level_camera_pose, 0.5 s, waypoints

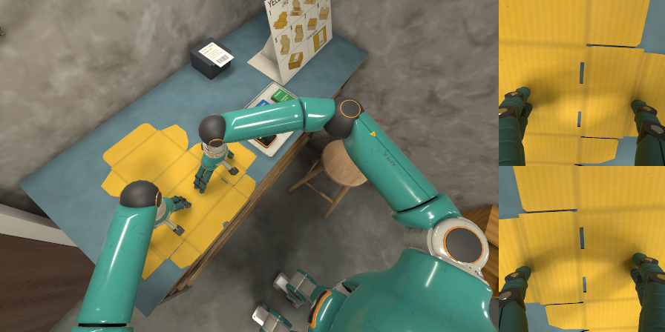R -37 686 296, -2 100 0, -62 -1 -78, 126, tips 0 -78 144, 12 75 147, -12 74 147. L -165 685 132, -1 100 1, -62 0 -78, 126, tips 0 76 145, 12 -76 146, -12 -75 146. Base. Camera 1552, 10 90 42, 99 -11 0
R491671324498600500438499422126t500500500i500500500m500500500 L459671283499600501438500422126t500500500i500500500m500500500 B500500500

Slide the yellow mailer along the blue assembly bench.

R504673307500600499438499422121t500507503i500499501m500499500 L471673266499600499438498422121t500498501i500504501m500504502
